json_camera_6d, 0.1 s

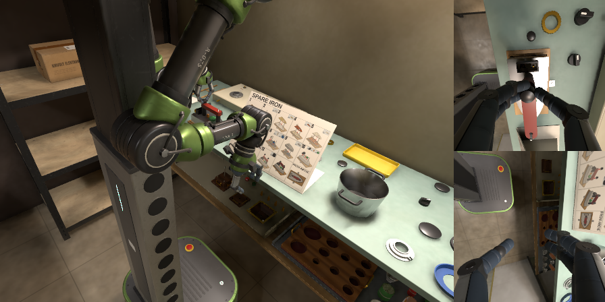R 69 106 903, 18 65 74, 68 -62 39, 49, tips 0 -34 146, 12 32 147, -12 32 147. L -120 -272 1440, -5 81 58, 82 -29 49, 12, tips 0 16 144, 12 -7 144, -12 -19 147. Base. Camera 775, 4 -81 -59
{"right": {"position": [0.069, 0.106, 0.903], "rotation": [-0.708, -0.436, 0.555, 0.684, -0.620, 0.385], "gripper": 0.049, "thumb": [0.000, -0.034, 0.146], "index": [0.012, 0.032, 0.147], "middle": [-0.012, 0.032, 0.147]}, "left": {"position": [-0.120, -0.272, 1.440], "rotation": [-0.568, -0.502, 0.652, 0.822, -0.294, 0.489], "gripper": 0.012, "thumb": [0.000, 0.016, 0.144], "index": [0.012, -0.007, 0.144], "middle": [-0.012, -0.019, 0.147]}, "base": [0.000, 0.000, 0.000]}

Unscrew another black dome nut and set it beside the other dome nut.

{"right": {"position": [0.069, 0.106, 0.902], "rotation": [-0.708, -0.438, 0.554, 0.684, -0.620, 0.384], "gripper": 0.050, "thumb": [0.000, -0.034, 0.146], "index": [0.012, 0.033, 0.147], "middle": [-0.012, 0.033, 0.147]}, "left": {"position": [-0.117, -0.273, 1.436], "rotation": [-0.793, -0.384, 0.473, 0.608, -0.444, 0.658], "gripper": 0.000, "thumb": [0.000, 0.004, 0.140], "index": [0.012, -0.009, 0.145], "middle": [-0.012, 0.001, 0.141]}, "base": [0.000, 0.000, 0.000]}
